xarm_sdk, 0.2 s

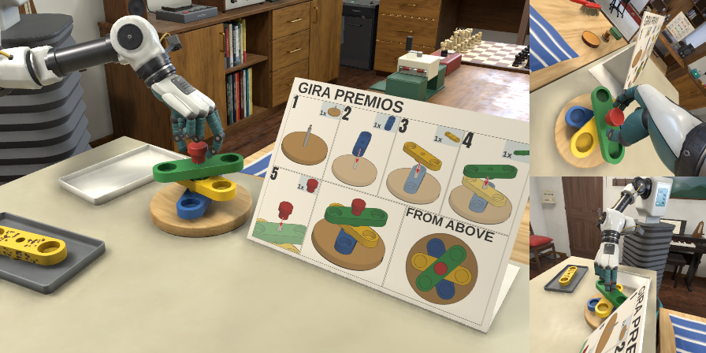R 493 -543 137, -1 -1 -100, 89 -46 -1, 44, tips 14 17 125, 24 76 126, 7 76 125, -10 40 61, -22 40 55. Base. Camera 531 -1498 544, 8 89 -44, 100 -10 0
arm.set_servo_cartesian([493.5, -543.3, 136.6, -179.7, 0.8, 62.4])
arm.set_gripper_position(387)
arm.move_thumb(14.5, 17.4, 124.5)
arm.move_index(23.7, 76.2, 125.8)
arm.move_middle(6.6, 75.8, 125.2)
arm.move_ring(-10.0, 40.0, 61.5)
arm.move_little(-21.8, 40.0, 55.2)
base.move(0.0, 0.0, 0.0)

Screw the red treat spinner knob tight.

arm.set_servo_cartesian([493.2, -543.3, 137.7, -180.1, 0.1, 85.9])
arm.set_gripper_position(382)
arm.move_thumb(14.6, 17.6, 124.6)
arm.move_index(23.5, 75.9, 125.8)
arm.move_middle(6.6, 75.7, 125.1)
arm.move_ring(-10.0, 40.0, 63.5)
arm.move_little(-21.8, 40.0, 58.2)
